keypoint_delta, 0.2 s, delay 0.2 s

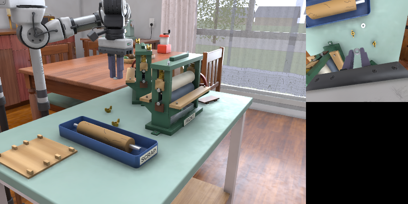R -122 203 857, 0 100 0, -85 0 53, 20. Base. Camera 1229, 0 33 94, 100 -1 0

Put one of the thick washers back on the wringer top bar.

R568427468484500511518500490
